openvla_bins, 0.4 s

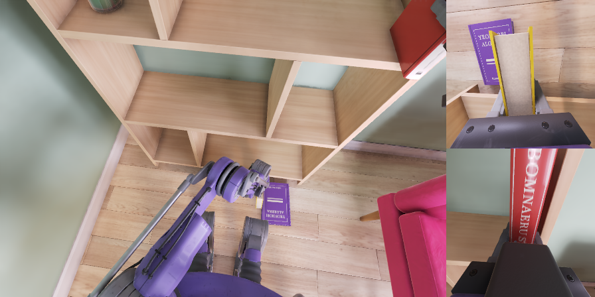R 408 -252 387, 14 -82 56, 99 13 -6, 32. L 189 208 1127, 12 50 86, -99 -2 15, 32. Head 8 64. Camera 1269, 0 -44 -90

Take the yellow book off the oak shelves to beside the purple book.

128 128 128 128 128 128 0 140 127 129 129 133 136 0 128 128
